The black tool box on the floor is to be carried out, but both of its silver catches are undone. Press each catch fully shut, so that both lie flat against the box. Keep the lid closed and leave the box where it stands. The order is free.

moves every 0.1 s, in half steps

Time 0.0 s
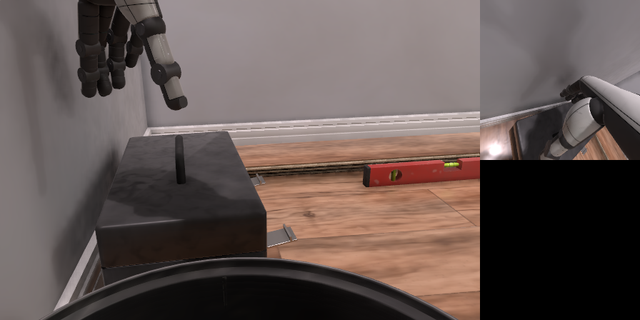C519 R465524371500600500423500564136t521485675i530648677m506649678r482650673l460647646e553378330

R502498500
R508500500498504500500t500506501i500494501m500494500r500494500l500496502
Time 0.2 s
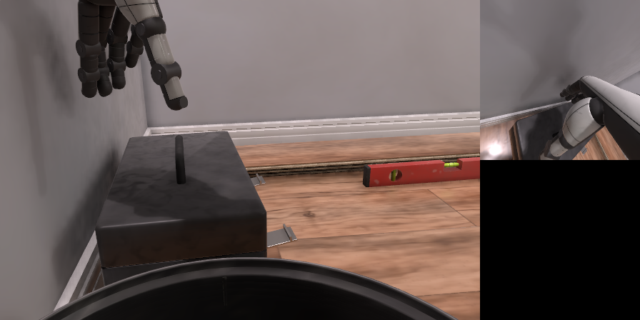C519 R465524371500600500424500565136t521485675i530648677m506649678r482650673l460647646e553378330

R520502500496512499500t500511501i500489501m500488500r500488500l500492504
R534506501493522496500t500511501i500488501m500488500r500488500
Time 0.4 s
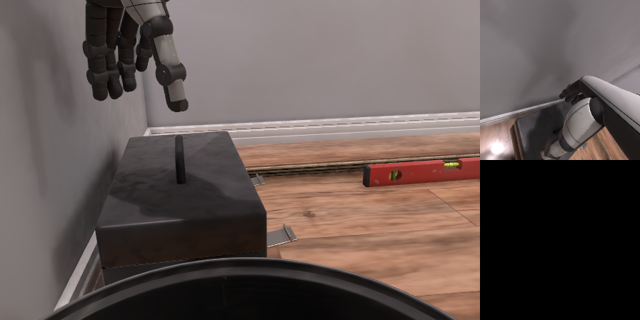C519 R468525371501600498428502569125t521493677i530639678m506640678r482641673l460641649e553378330

R547508502491530496500t500512500i500489500m500488500r500488500
R554512504489532495500t500512500i500489500m500488500r500488500l501497502
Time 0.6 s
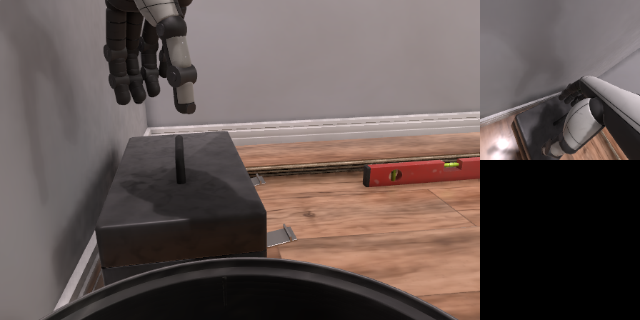C519 R473526371502600493437506577111t521500677i530632678m506634678r482634673l460639650e554377330

R556512504487534493500t500512500i500489500m500488500r500488500l501496502
R554514504485534493500t500512500i500489500m500488500r500488500
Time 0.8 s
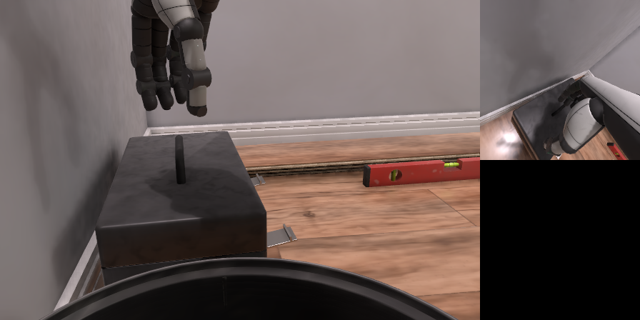C519 R479527371503599488448512585096t521507677i530625678m506625678r482626673l461636651e555376331

R551514503485534493500t500512500i500489500m500488500r500488500l500494503
R550516505485534493500t500510500i500489500m500488500r500488500l500493503
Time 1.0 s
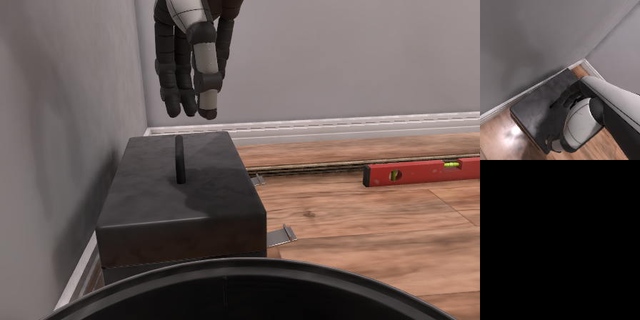C519 R485529371503598482460518590081t521515677i530618678m506618678r482618673l461633653e556376332

R547514508485534493500t500510500i500489500m500488500r500488500l500491503
R545514508485532495500t500509500i500488500m500489500r500490500l500489502
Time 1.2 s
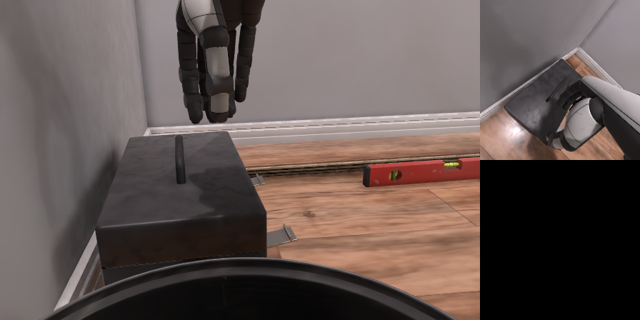C519 R489531372502597475473524593068t521521677i530611678m506610678r482610673l461627655e556376333

R543514507485532495500t500509500i500495500m500495500r500495500l500488501
R543516511483534494500t500498500m500499500r500497500l500488500
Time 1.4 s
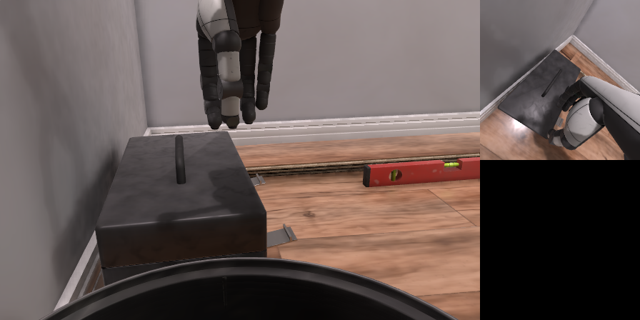C519 R494533373501595469485530594059t521526677i530607678m506606678r482607673l461618656e557376335

R539516510482532496500t500507499i500494499m500497499l500488499
R541518511482532496500t500501500i500497500m500498500l500501499
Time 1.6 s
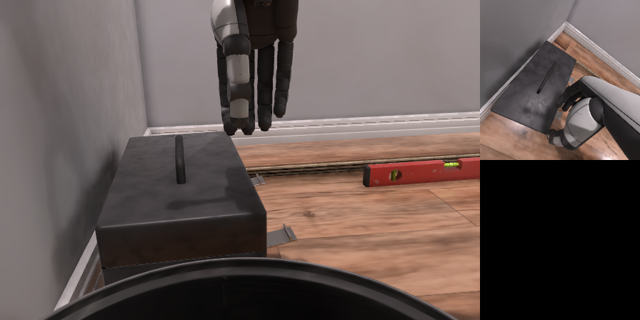C519 R498535373497593463498537593056t521527676i530604678m506605677r482606673l461610655e557377338

R538516512482532498500t500504500l500499500
R538516514480532498500t500509499i500496499m500497500l500498500
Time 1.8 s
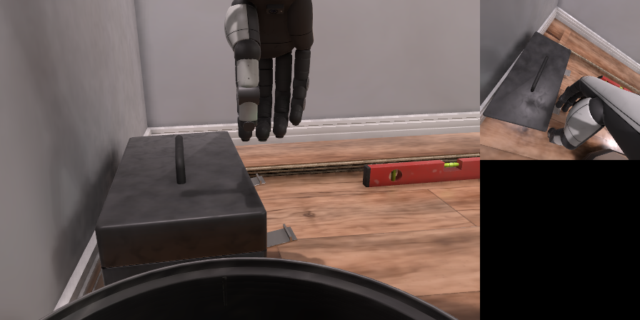C519 R502537375493590457510544589055t521528677i530604678m506605678r482606673l461613655e558378341

R536518514480532500500t500501500i500501500m499500500
R536518512482532500500m500501500l500497500
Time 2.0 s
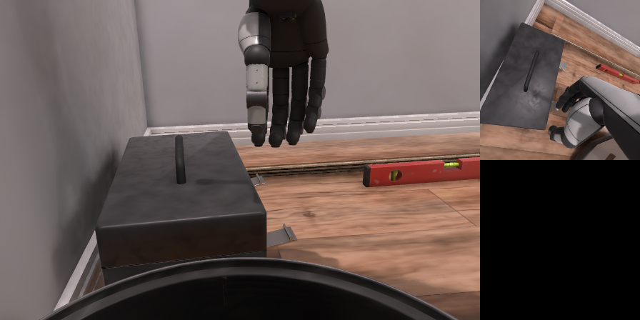C519 R506539376487586451521550584050t521532676i530602678m505604678r482606673l461609655e560380345

R536518512482532500500
R536520514481530502500
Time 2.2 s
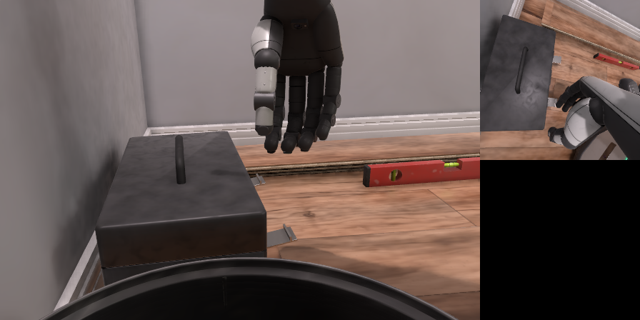C519 R509541377481583447531556577054t521529676i530604678m506605678r482606673l461609655e561382348

R536522514481530502500
R534522514481532502500
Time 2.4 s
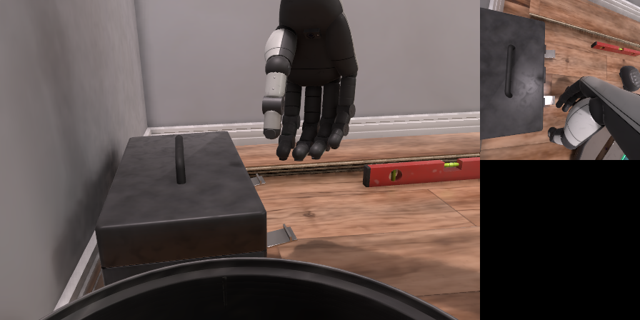C519 R513543378474578444539562568054t521529676i530604678m506605678r482606673l461609655e563384353

R532524515481532504500
R534526514481532504500
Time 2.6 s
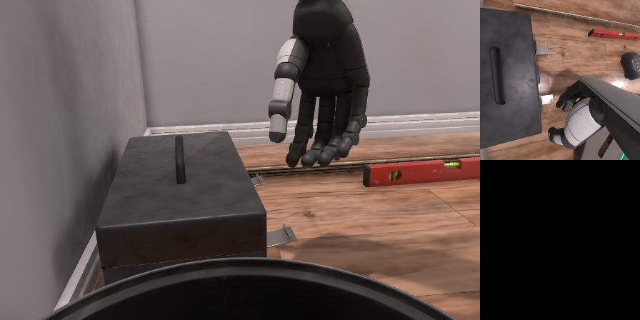C519 R515546380465574442546567558054t521529676i530604678m506605678r482606673l461609655e565386357

R534526514481532504500
R532526513480532506500
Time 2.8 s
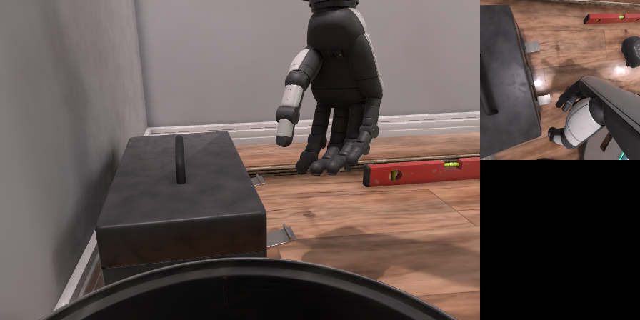C519 R519549381457568441551572546054t521529676i530605678m506605678r482606673l461609655e567389361

R530528513482532506500
R530530511482532506500
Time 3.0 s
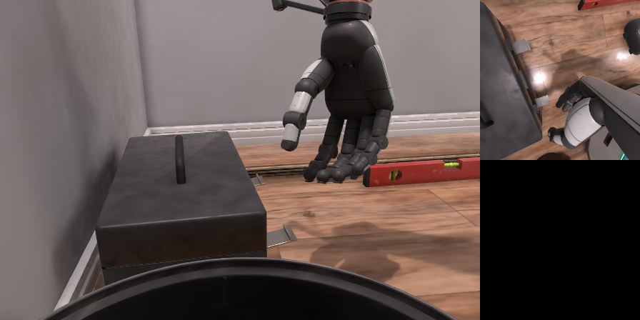C519 R521552383448563442554576535054t521529676i530605678m506605678r482606673l461609655e570393366

R531532509482532506500
R528532510482532506500
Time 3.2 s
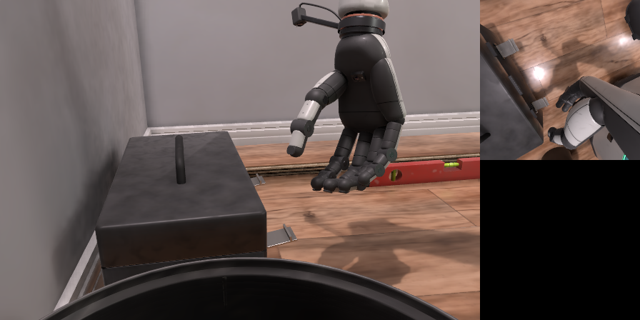C519 R524555384439558445556580522054t521529676i530605678m506605678r482606673l461608655e573397370

R527534510482532508500
R525536509484532509500
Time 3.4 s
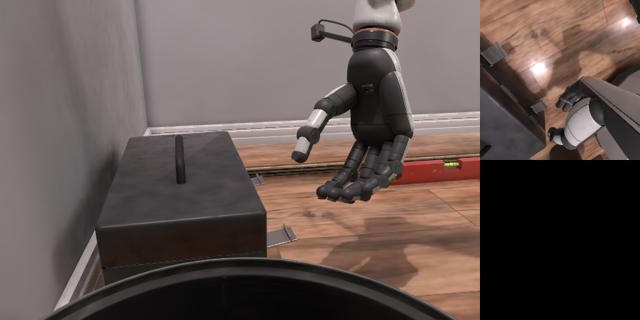C519 R526559385431552449555583509054t521529676i530605678m506605678r482606673l461608655e576401374

R523538507486532509500
R521540505486532509500
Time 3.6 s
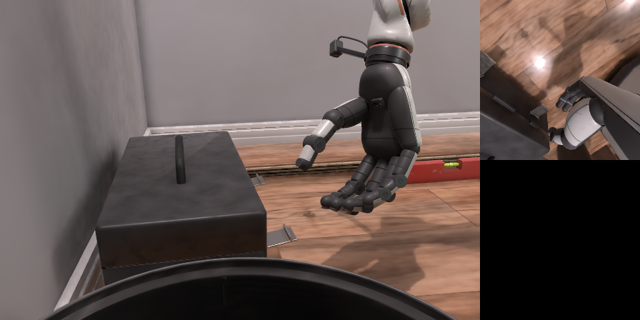C519 R528563386423546455553585498054t521529676i530605678m506605678r482606673l461608655e579406378

R521542505486534509500
R516540503488532510500
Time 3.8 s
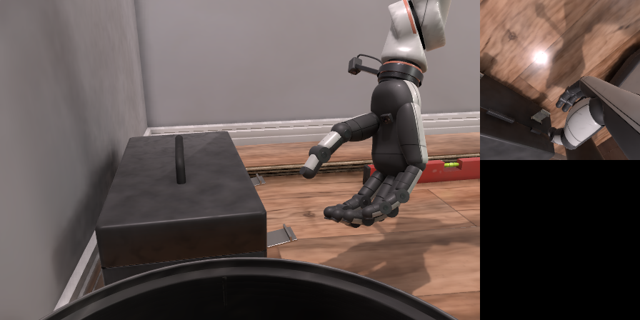C519 R530568387417541463549586486054t521529676i530605678m506605678r482606673l461608655e583412381

R512534503490526508500
R508526500493520505500
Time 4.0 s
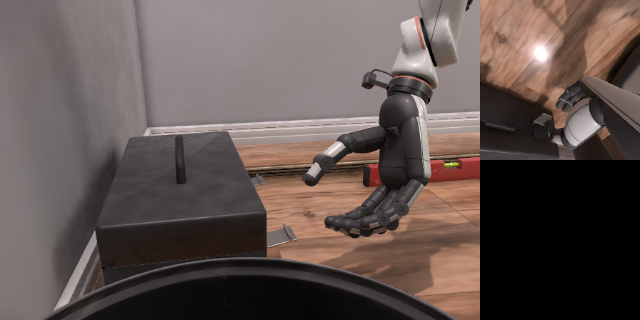C519 R530571388412537470544587478054t521529676i530605678m506605678r482606673l461608655e585417383

R506520501495514503500
R502512500497508503500
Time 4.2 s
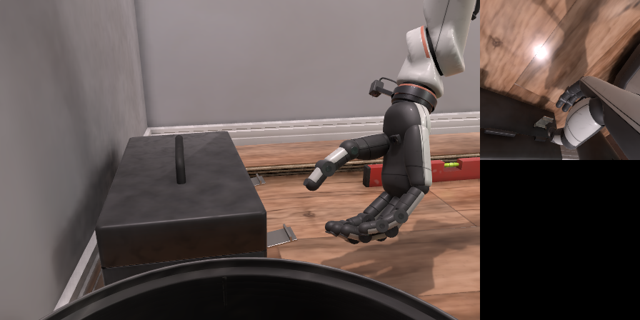C519 R531573388411536473542587475054t521529676i530605678m506605678r482606673l461609655e586419384

hold
hold
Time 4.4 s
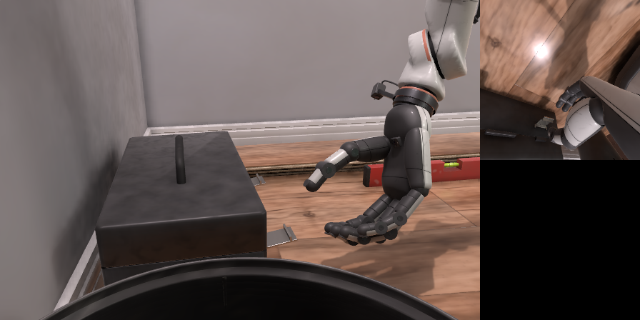C519 R531573388410535474541587474054t521529676i530605678m506605678r482606673l461608655e587421384

R502498498500500498500
hold
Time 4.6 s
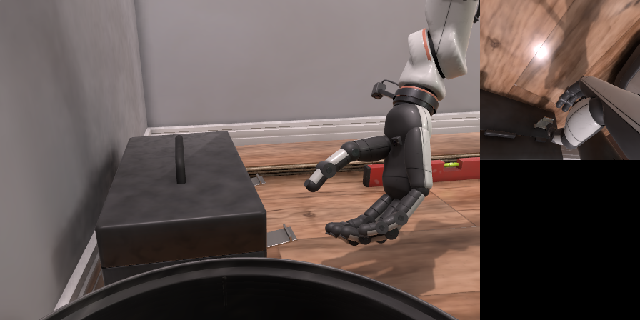C519 R531573388410535474542587474054t521529676i530605678m506605678r482606673l461608655e587420384

R492502500
R457514501500502500500
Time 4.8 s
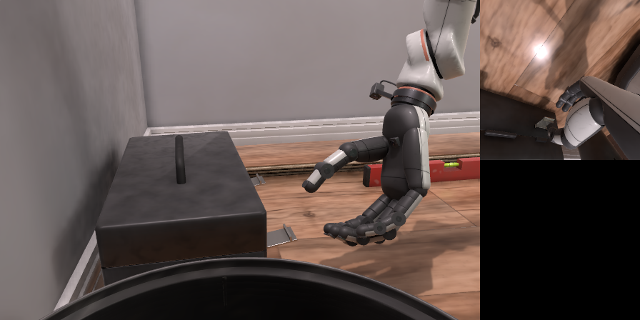C519 R529574389410536474542587474054t521529676i530605678m506605678r482606673l461609655e586421384

R430522501
R431516497500502500500
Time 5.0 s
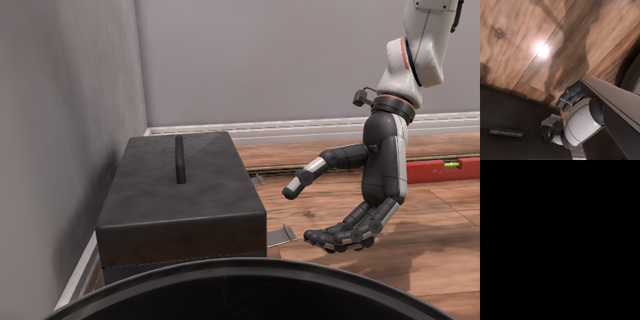C519 R521577388410535474542587474054t521529676i530605678m506605678r482606673l461608655e581424382

R447500497
R468482497
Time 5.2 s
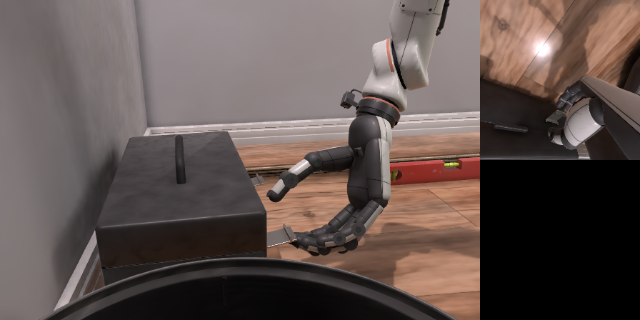C519 R516577388410536475542587474054t521529676i530605678m506606678r482606673l461608655e578425380

R484466500
R488460499500500498500m500499500
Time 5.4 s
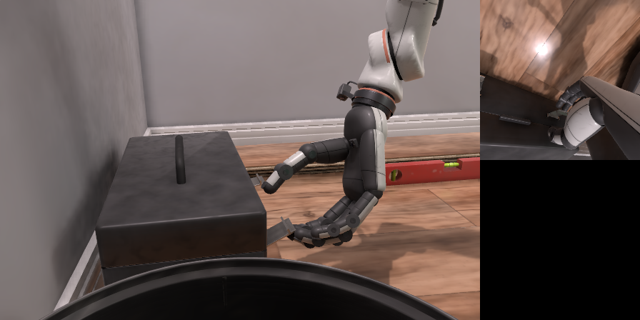C519 R514573388410536475542587474055t521529676i530605678m506606678r482606673l461609655e577422379

R486462497501498496500
R480462498501494488500m500498500
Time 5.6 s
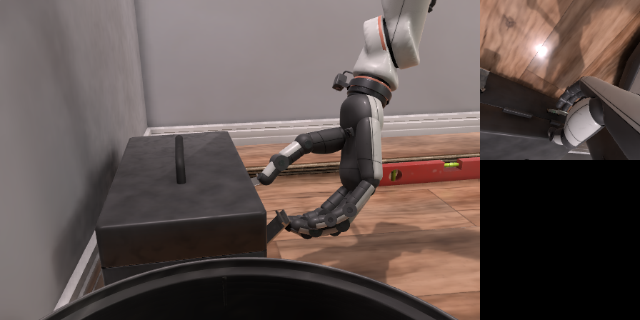C519 R513569387411538474545586474055t521529676i530605678m506606678r482606673l461609655e576418378

R476462497502492480500
R468466497504490474500
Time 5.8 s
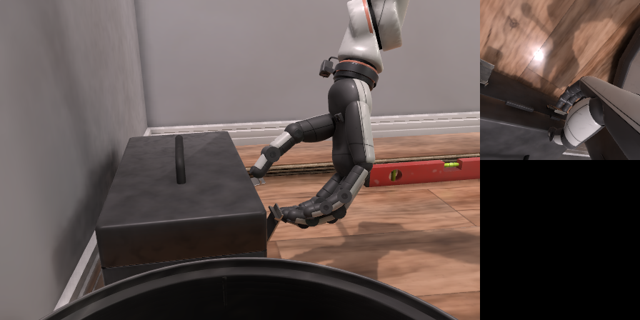C519 R510565387416546472553582477054t521529676i530605678m506605678r482606673l461609655e573413375

R464470496502488472500
R464478498502488470500
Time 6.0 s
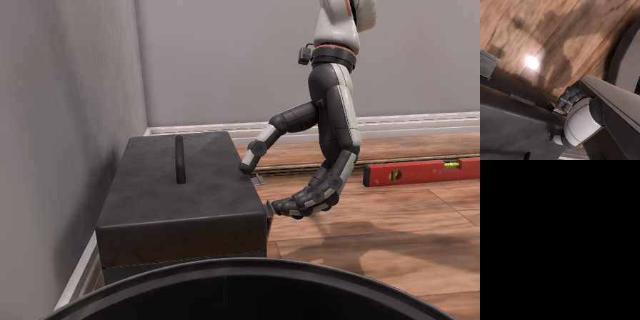C519 R507563386423556469563575480054t521529676i530605678m506605678r482606673l461609655e568409371

R468488497504488470500
R472496498504488470500
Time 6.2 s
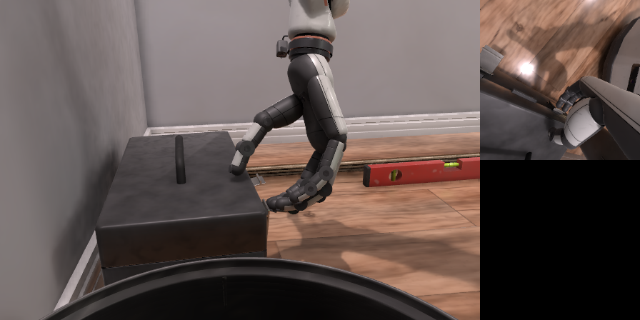C519 R504562386431565467572568485054t521529676i530605678m506605678r482606673l461608655e564409367

R478504497504490472500
R490512500
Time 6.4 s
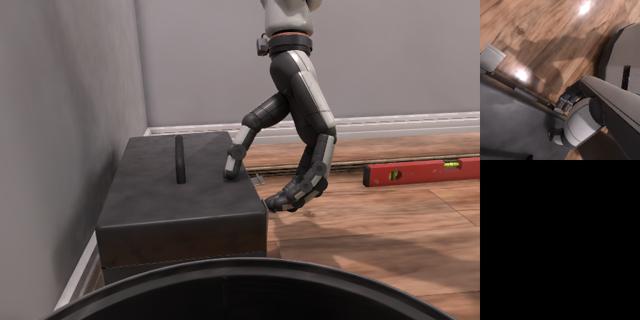C519 R502563385439571465578561488055t521529676i530605678m506605678r482606673l461608655e561411365

R500516500
R506518501m500498499
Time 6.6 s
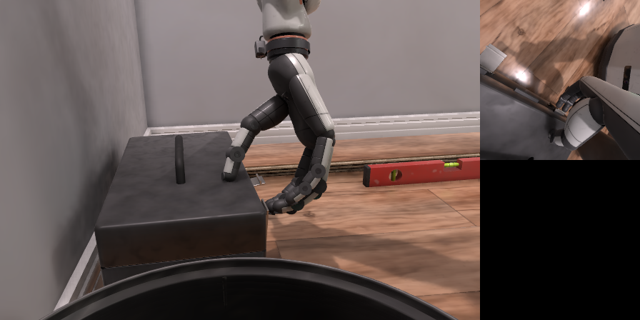C519 R503564386439571465578561488057t519526676i530605678m506604678r482606673l461608655e560413364

R508518500
R507516497t504504501
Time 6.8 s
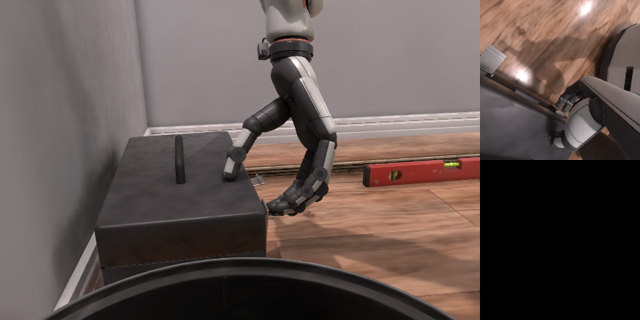C519 R503565386438571466577562488060t517522676i530605678m506603677r482606673l461608655e561413365

Rt506507501m500501501
Rt508509500
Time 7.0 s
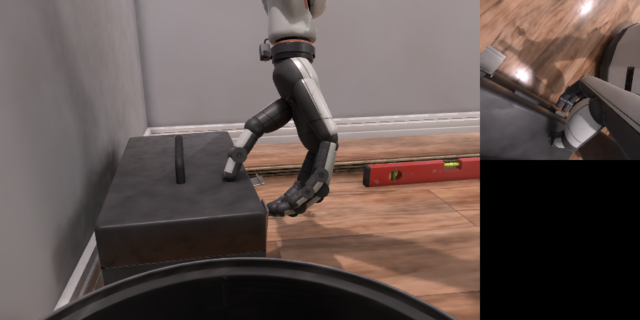C519 R504565386438570466577563488061t516522677i530605678m506604678r482606673l461608655e561413365

Rt509511500
Ri500491500m500491500
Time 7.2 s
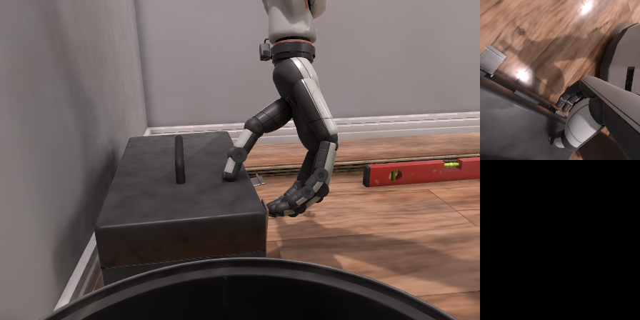C519 R503565386437570466577563488060t517522677i530604678m506604678r482606673l461608655e561413365

R501510494i502493501m499493502
Ri502493501m499493502
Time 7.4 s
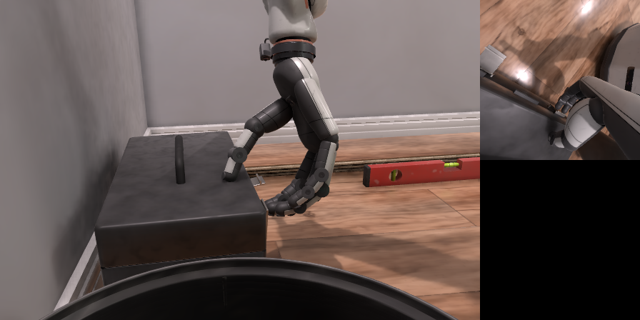C519 R504565386438570466577563488056t517522677i531598679m505600680r482606673l461608655e561413365

Ri501493501m498492502
Ri501493500
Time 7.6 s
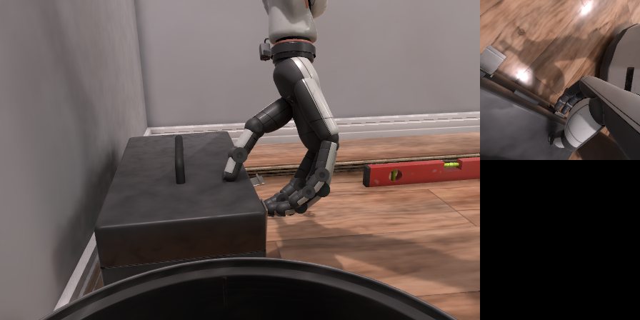C519 R504565386438570465577563489054t517521677i532596680m504598682r482606673l461608655e561413365

Ri501493500m499492501
Ri500493500m500492501
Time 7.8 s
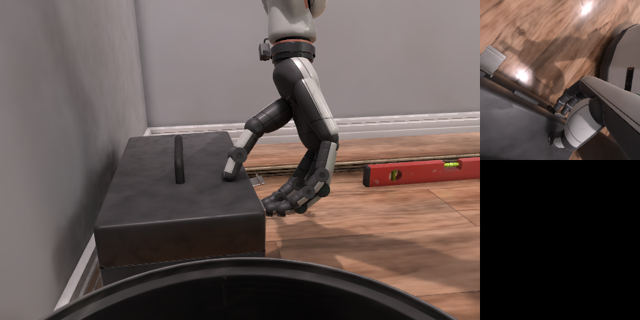C519 R504565386438570465577562489052t517521677i533592680m504596683r482606673l461608655e561413365

Ri499494500m501491500
hold
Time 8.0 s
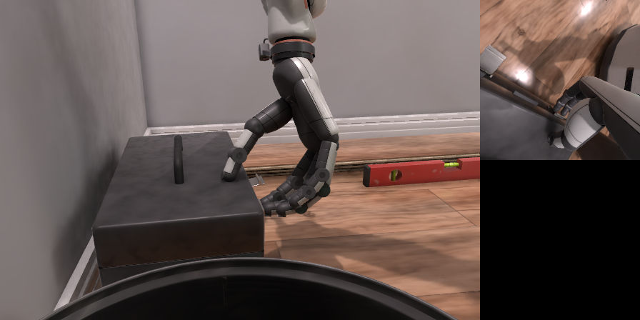C519 R504565386438571465578562489051t518519677i532590680m504594684r482606673l461608655e561413365

hold
hold
R514494503498504502500t505509500i500498500m500496499
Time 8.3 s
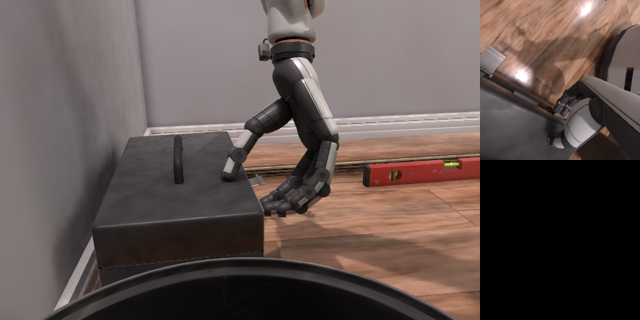C519 R504565386438571465578562489051t518519677i532590680m504593684r482606673l461608655e561413365

R530480511496506507500t501503500i500499500m500499500
R550472535495510511500t498497500i500502500m500503501r500501500l500501500
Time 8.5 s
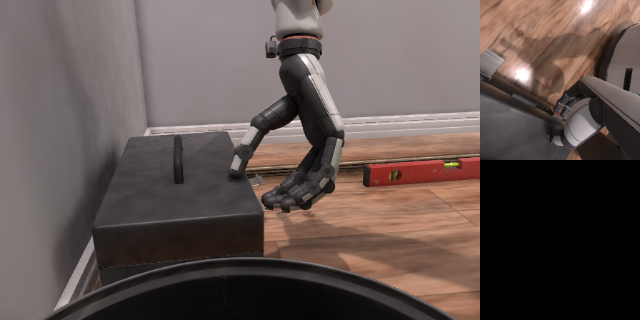C519 R507563387436569466576564487042t521525677i532588680m504590683r482606673l461608655e563410367

R561468560497514516500t497492500i500505500m500505500r500503500l500503500
R557482578500512520500t500492499i499512498m501510497r500508500l500508500
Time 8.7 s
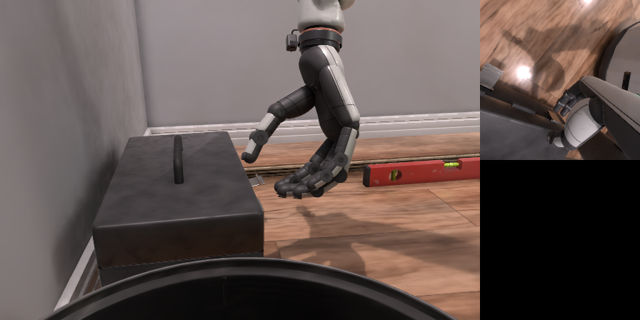C519 R512560394430564468571568482050t519520678i532590680m504593684r482607673l461610655e569407371

R548502588505512524500t502494499i499516498m501510495r500509500l500509500
R535518592509510524500t502499499m501512496r500506500l500506500
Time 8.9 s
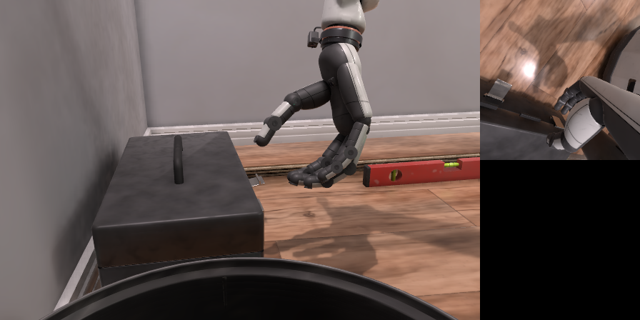C519 R517559404423558472564574480062t519516677i531599679m505600681r482613673l461616655e576409376

R527526594513508523500t502502500i499506500m501506498r500501500l500501500
R518532594520504523500t501505500m501502499r500497500l500497500
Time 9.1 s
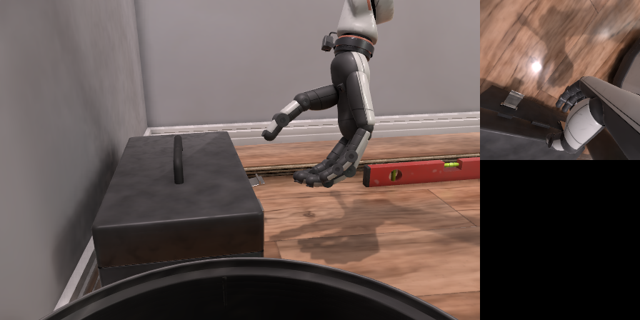C519 R520562414418552477556581482068t520516676i531606678m505606679r482615673l461618655e581414381

R514536593524502522500t501505500i499499500r500496500l500496500
R507540592526502520500t500505500r500495500l500495500
